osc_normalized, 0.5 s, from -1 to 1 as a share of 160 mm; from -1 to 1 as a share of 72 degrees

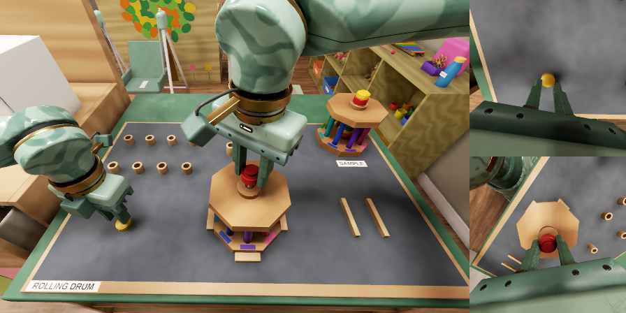R 406 -27 181, -1 1 -100, 59 81 0, 32. L 398 242 52, 1 0 -100, -22 -98 0, 24. Base. Head 0 46. Camera 196 0 441, 69 0 -73, 0 -100 0

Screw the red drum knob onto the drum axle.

[-0.003, 0.001, -0.114, 0.000, 0.000, 0.000, 0.59, 0.000, 0.000, 0.000, 0.000, 0.000, 0.000, 0.57, 0.000, 0.000, 0.000, 0.000, 0.000]
